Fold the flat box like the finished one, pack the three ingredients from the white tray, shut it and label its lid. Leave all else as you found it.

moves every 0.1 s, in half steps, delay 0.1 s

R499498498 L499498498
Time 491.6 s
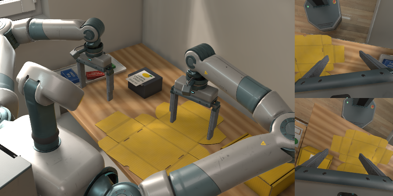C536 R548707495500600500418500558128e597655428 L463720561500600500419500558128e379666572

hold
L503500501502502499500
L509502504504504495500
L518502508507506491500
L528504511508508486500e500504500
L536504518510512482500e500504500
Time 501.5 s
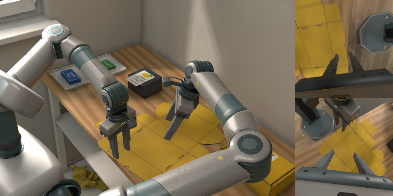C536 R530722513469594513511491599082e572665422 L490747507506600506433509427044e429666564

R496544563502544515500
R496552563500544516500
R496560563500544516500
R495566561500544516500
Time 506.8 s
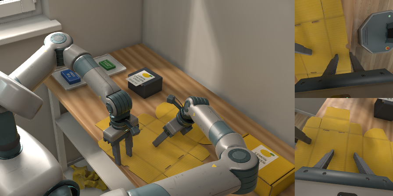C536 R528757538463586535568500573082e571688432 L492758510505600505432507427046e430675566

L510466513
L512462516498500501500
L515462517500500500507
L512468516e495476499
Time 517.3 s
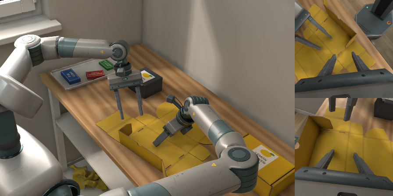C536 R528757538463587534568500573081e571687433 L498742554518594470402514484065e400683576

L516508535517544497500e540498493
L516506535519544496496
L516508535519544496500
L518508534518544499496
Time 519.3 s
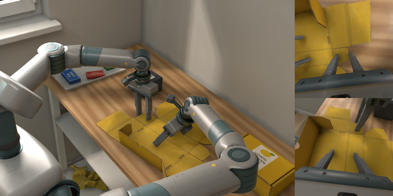C536 R528757538463586534568500573081e571687433 L510758573505600495427507568044e421688571

L506500494
L506496494
L508488493
L508478490500500500500
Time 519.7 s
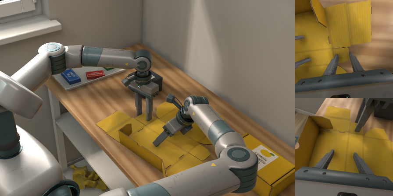C536 R528757538463587534568500573081e571687433 L510758573505600495427507568045e422688570

L510470489
R490534503 L513466487501500502500
L515466486
L513472487
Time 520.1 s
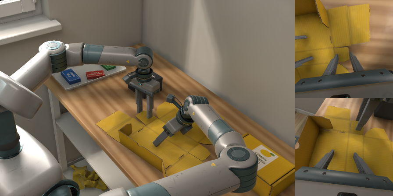C536 R528757538464587534568500573081e571687433 L511754572503600497426505568046e423686570

R492534502 L504492495493500492500
R493532500 L492514507487500487500
R493528500 L483534515482500481500
R495522499 L481540518482500481500
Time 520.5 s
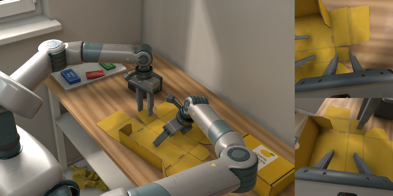C536 R528757538463587534568500573081e571687433 L511752572506600494427509567044e423685570

L487530513485500483500
L497514502486500485500
L507498491485500483500e472514507
Re497506506 L513486487481500479500
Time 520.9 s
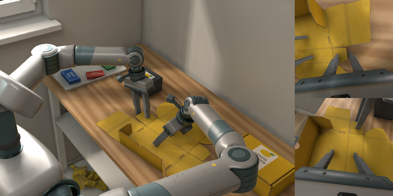C536 R528757538463587534568500573081e571687433 L509757574516598485428522566043e415691573

L515472486478500474500
L515458486476500475500
L520450479482500481500
L529448471
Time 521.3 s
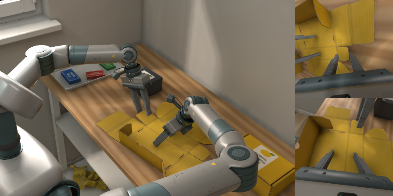C536 R528757538464587534568500573081e571686433 L511752572528592474432538563044e409693574

L541452459
L550458452
L556472446
L559488446500500500491
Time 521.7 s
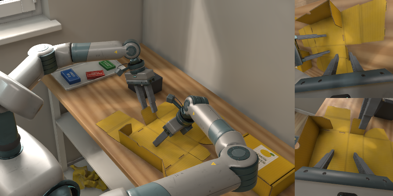C536 R528757538463587534568500573081e571686433 L517745566531591471433542562043e412691574

L556508449503500501500
L550528454505500504476
L537544464507500508500
L525554476508500509496
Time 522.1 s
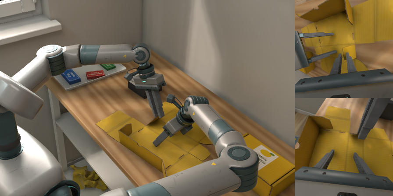C536 R528757538463587534568500573081e571686433 L526746558529592473433540562018e420690571

L514554485507500508500
L509548492506500506500
L506536494
L502524496
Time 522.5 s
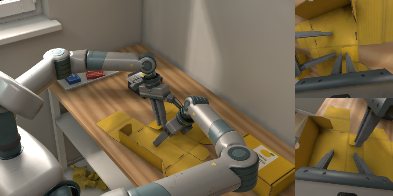C536 R528757538463586534568500573081e571686433 L529754555525594476431535564014e426693569

L500514500
hold
hold
L492488498
L480466493501500502507e485474506
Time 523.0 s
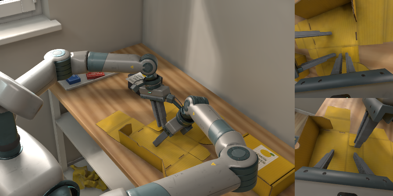C536 R528757538463587534568500573081e571686433 L529755555525594477431534564014e427693568

L448454479509500511500
L420452466518500519535
R496522498 L404472459524500525500
L404492464526500529540
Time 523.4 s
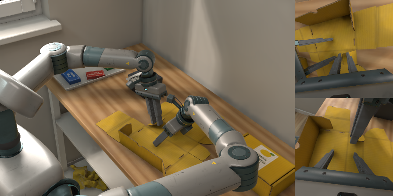C536 R528757538463586534568500573081e571686433 L521749552519597482429526566037e424687570

L419508473522500526540
R498518497 L438518481518500522540
R506500490 L452526489516500519538
R516474479 L461534493514500515527
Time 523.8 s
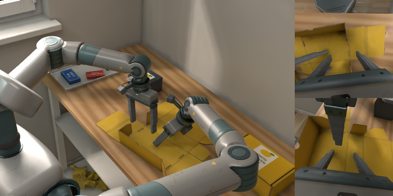C536 R528757538463586534568500573081e571686433 L508750547506600495427508568115e421681570

R530440464 L473542493
R538406450500500500496 L484546493
R533398430 L492544495
R520412409500500500497 L496538498e506518499
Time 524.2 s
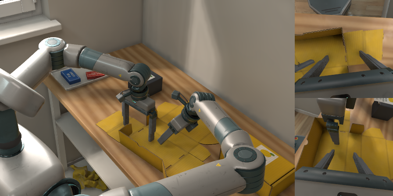C536 R533748533464587534568500573078e573682428 L504757547500600500427500568128e422682570

R505440390 L499526498
R492468377500500500497
R482488371e522492385 L497526499498500501500
R475496368498498501497e518496385
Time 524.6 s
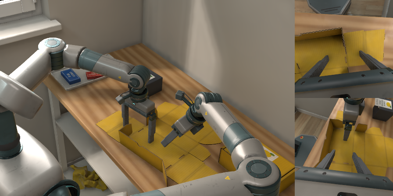C536 R534738515464587535568499573072e577677412 L504758547501600501427500568128e423683570

R473498367e512496383
R470500367498500501496e506500385
R470500367498500501500e501502381
R470500367498500501497
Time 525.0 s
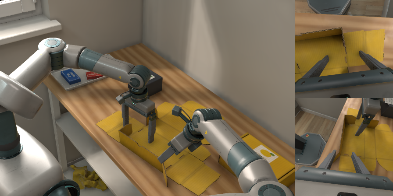C536 R530738493464587535568499573065e580676392 L504758547500600500427500568128e423683570

R470500367
R470504371
R463520387
R459542411
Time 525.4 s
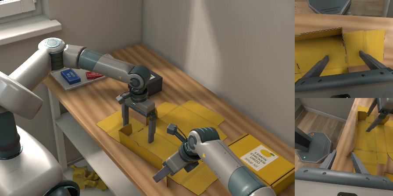C536 R525738472464587535569499573062e579677371 L504758547500600500427500568128e423683570

R454572458e499526482
R457590502498498501497
R485584534498498501497
R520562546
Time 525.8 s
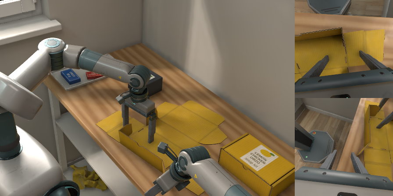C536 R518749465464587534568500573059e578682364 L504758547500600500427500568128e423683570

R553534543
R569514538
R568502541
R562500549e505496527
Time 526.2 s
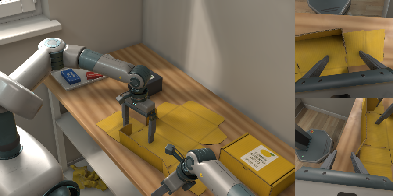C536 R526755472463587534568500573059e579685370 L504758547500600500427500568128e423683570

R547500560
R532500569
R512498572
R497498574
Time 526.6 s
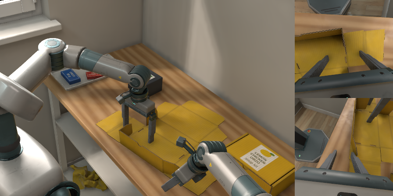C536 R534755481463587534568501574059e580685376 L504758547500600500427500568128e423683570

R485498572
R474500569
R461500560
R454500548502502499489
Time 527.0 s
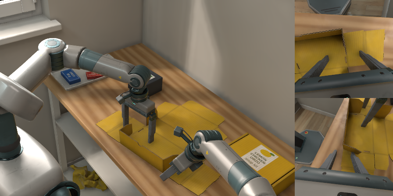C536 R532755492463587533568501574059e581684388 L504758547500600500427500568128e423683570

R451500536
R455498527500500500477
R465498519500500500500e498492532
R474500515e497492527
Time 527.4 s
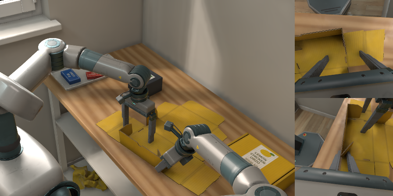C536 R525755498464587534568500573025e580684397 L504758547500600500427500568128e423683570

R486500511
R492502507500500500497
hold
R498500501500500500485
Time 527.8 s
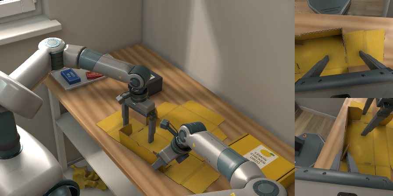C536 R522755500464587534568500573022e580682400 L504758547500600500427500568128e423683570

hold
hold
hold
R507500508498498501537
R515498517498498501540
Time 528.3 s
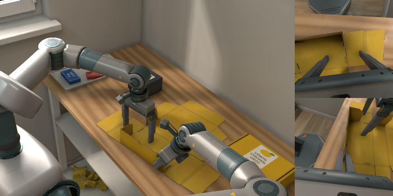C536 R522755500464587535569499573008e580682400 L504758547500600500427500568128e423683570

R527492526500498500540
R537484527500500500540
R538466513500500500535
R539446495500500500504
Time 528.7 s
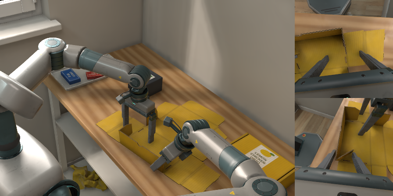C536 R526754503464587534568500573084e580683402 L504758547500600500427500568128e423683570

R542426480501494497500
R546418472501486495496
R545434482501474490500
R542462496502466487496e497484511
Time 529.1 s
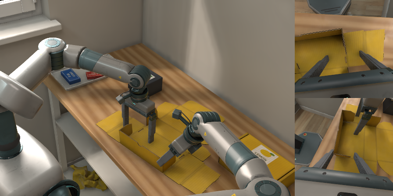C536 R532744501464587533566499575084e580679398 L504758547500600500427500568128e423683570

R536488509502460485500e495488531
R532502516502456485496
R531508517503456482500
R530510515503456482497
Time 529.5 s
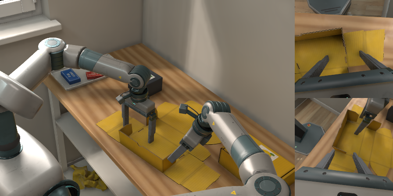C536 R539739501464589527549493587076e579677400 L504758547500600500427500568128e423683570

R530510515503456482500
R530510515503456482496
R529508518503456482500
R528508516503456482497
